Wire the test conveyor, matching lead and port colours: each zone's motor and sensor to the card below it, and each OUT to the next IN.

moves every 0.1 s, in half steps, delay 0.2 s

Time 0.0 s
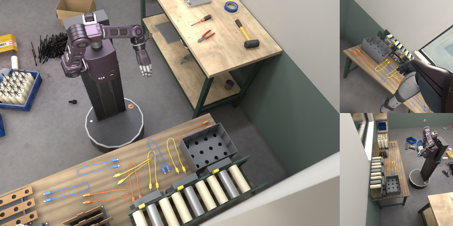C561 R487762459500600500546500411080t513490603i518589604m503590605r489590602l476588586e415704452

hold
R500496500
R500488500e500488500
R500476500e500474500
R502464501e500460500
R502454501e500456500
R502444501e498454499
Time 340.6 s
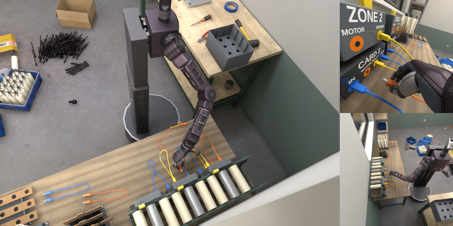C561 R541852354517590460408500461010t512528604i520551605m506550605r491536547l482536543e573790442

R497498501
hold
hold
hold
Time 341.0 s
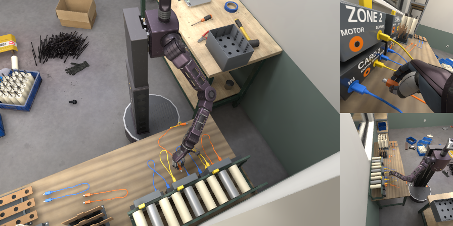C561 R541852354517590460408500461010t512528604i520551605m506550605r491536547l482536543e573790442

hold
R505510472500498500500e469516479
R512520445e439530461
R508520442t502515495i499494498m499492497e432528457
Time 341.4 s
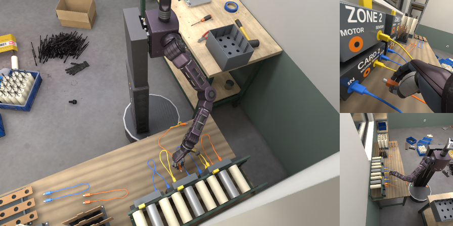C561 R541852354517590460408500461010t512528604i520551605m506550605r491536547l482536543e573790442

R505514459t502517494i499493497m499491496
R504504480t502519493i499491497m499490496
Rt501514496i499494498m499493497
Rt501514495
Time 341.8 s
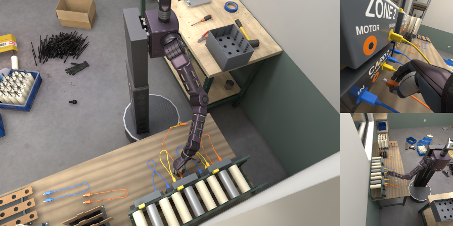C561 R542856343517590460408500461010t512528604i520551605m505550605r491536547l482536543e562795435

hold
hold
hold
hold
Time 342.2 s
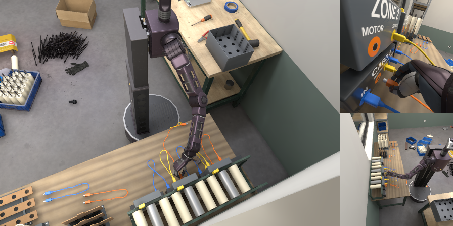C561 R543856342517590460408500460010t512528604i520551605m505550605r491536547l482536543e561794434

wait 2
R504498495505494504500
R507498485509490505500
R506498483509492505500
R504498489
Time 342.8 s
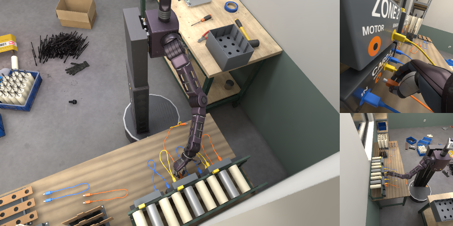C561 R543856342517591461409500459010t512528604i520551605m505550605r491536547l482536543e561794433

R504498493
R504498495
hold
hold
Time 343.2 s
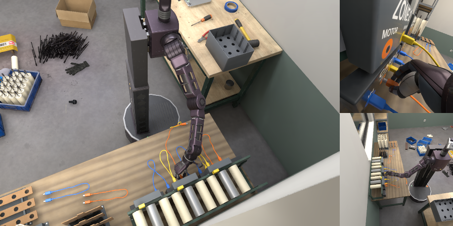C561 R544857339516593466410500456010t512528604i520551605m505550605r491536547l482536543e558793429

Rt502515495i499493498m500492497
Rt501514496i499494498m500493497
Rt502516494i499493497m500492496
R502498501t503524490i498489496m500488494
R508500496t503527488i498488495m500487493
R509500492i498487495
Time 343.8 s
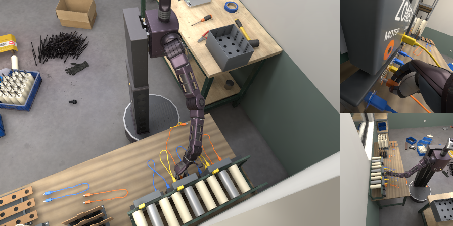C561 R544857339517592466410500456010t512528604i520551605m505550605r491536547l482536543e557792428

R512498489t504526488
R515500486498498499500m498486493
R517500487
R514500488
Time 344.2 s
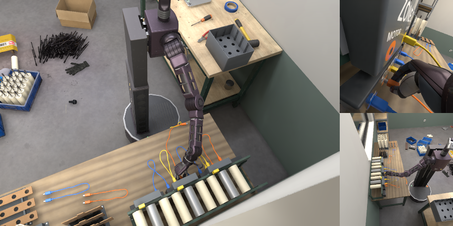C561 R545857338516593466410500456009t510529604i519550605m507551605r491536547l482536543e555792426

R514500488t506526488m497487494
R514502488
hold
R513502494
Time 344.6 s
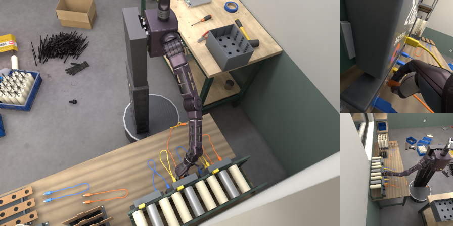C561 R545856336516593466410499456009t508530603i519551605m506551605r491536547l482536543e553791424

hold
hold
R507504504t510529486i498485494m501483493
R504504514t510531484i498483493m501482492
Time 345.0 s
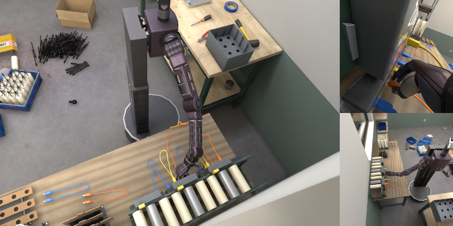C561 R546856336516593466410499456009t506530603i519551605m503552605r491536547l482536543e553790423

R504504514t510532483m500482491
R508502509
R510502501t506532482i497482492
R512502495
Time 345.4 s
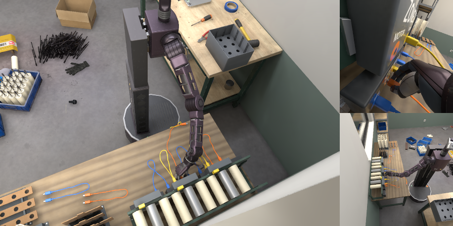C561 R546857337516592465410499456009t510530604i520552605m505551605r491536547l482536543e556792427

R514502490
R516502488
R517502487
R517502487
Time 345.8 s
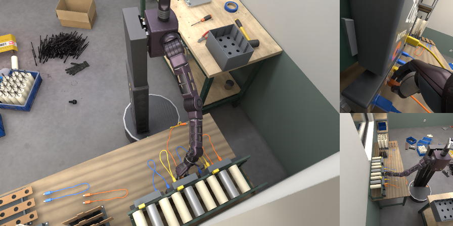C561 R546857336516592465410499457009t508530603i520552605m504552605r491536547l482536543e554791425

hold
hold
hold
R510504501t505517493i499490497m500490496
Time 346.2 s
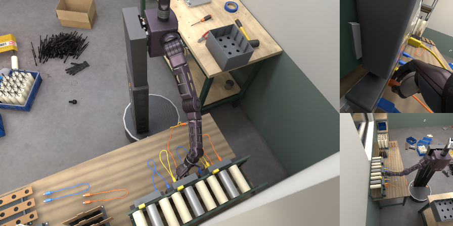C561 R546857335516592465410499457008t507531603i520552605m504552605r491536547l482536543e551790422

R508504509t501500500i500499500m500499500
R508504509t500498500i500502500m500502500
R508502509t499496500i500503500m500503500
R503490509t499495500i500502499m500502499
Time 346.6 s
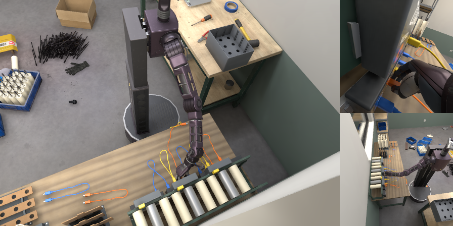C561 R547857336516592465410499456011t508530603i520554606m504554606r491536547l482536543e553791424

R499476515
R492462525500494500500t500498500i499499499e555492532
R484458537500486500500i499499500e564488542
R475460551500478500500t501498500i500498500m500498500r500500501l500500501e560492549
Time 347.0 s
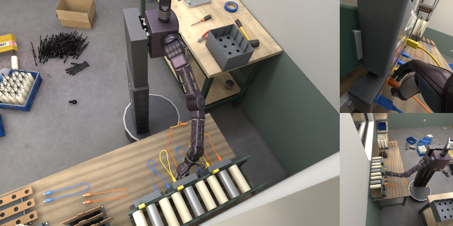C561 R547854337517592465411500455019t507526603i520558605m504559605r491536547l482536543e557792427

R468462559502472501500t503497501i500499500r500499503l500499502e543506554
R464462564501466503500t504497501m501499500r500498506l501498505
R464462564499464502500r500499503l500499503
R464462564497464501500t502499501r500498503l501499504
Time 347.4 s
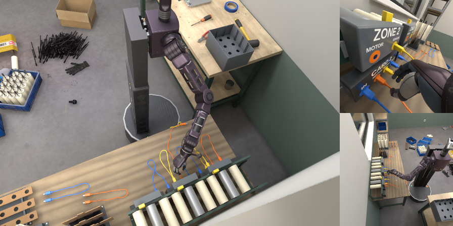C561 R542846348523592469419501442020t509524603i520556605m504557605r491536549l481535544e569790437

R467462563500464500500r500498503l501499503
R467462563500464500500t501500500
R470464560500466500500t501500500r500500502l500500501
R472468554500470500500l500500501
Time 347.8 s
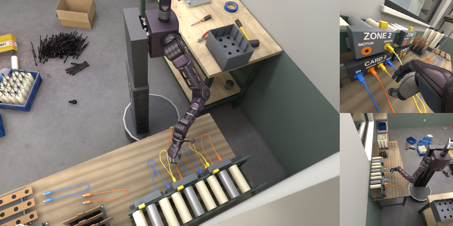C561 R536839361529592476436500423021t512522604i520556605m505556605r491533553l482533549e568800449

R477474545500474500500r500501501
R483480534500480500500
R488484525500486500500
R493492516
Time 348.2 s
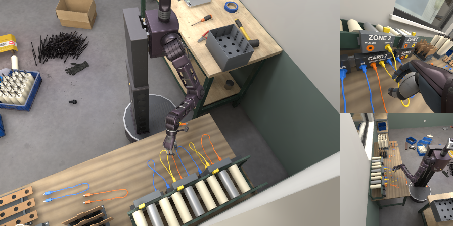C561 R531833371533592482453499412021t512522604i520556605m505556605r492534555l482533550e561807456

hold
R499498502
hold
hold
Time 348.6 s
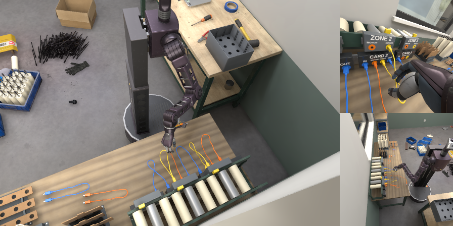C561 R529831374534592483457499410021t512522604i520556605m505556605r492534555l482533550e558808457

B497501501
B489503506
B477505513
B464508519
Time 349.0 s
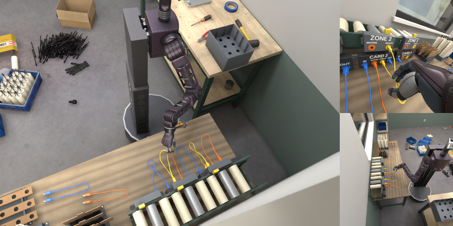C561 R529831374534593483457499410021t512522604i520556605m505556605r492534555l482533550e557808457

B454510524
B446512529
B439513533
B435514535
